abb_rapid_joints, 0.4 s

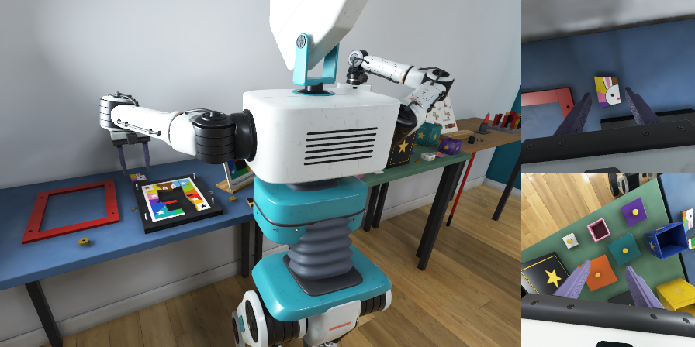R joints 123 64 -107 91 -75 103 -128, 450 -400 1028, 0 0 -100, 43 90 0, 74. L joints 94 45 -105 48 -80 83 12, 581 457 861, 1 0 -100, 18 -98 1, 72. Torso joints 314. Base. Camera -529 346 1323, 85 -31 -42, -33 -94 3
T_ROB_R: MoveAbsJ [123.4,64.3,-107.5,91.1,-75.4,102.5,-128.4], vmax, fine, tool0;
T_ROB_R: g_MoveTo 74.4;
T_ROB_L: MoveAbsJ [94.3,45.4,-104.8,48.1,-79.6,83.0,11.8], vmax, fine, tool0;
T_ROB_L: g_MoveTo 71.9;
Set_torso [314.2];
Set_base [0.0,0.0,0.0];

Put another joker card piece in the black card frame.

T_ROB_L: MoveAbsJ [92.8,45.4,-104.8,48.3,-79.7,81.5,11.9], vmax, fine, tool0;
T_ROB_L: g_MoveTo 60.9;
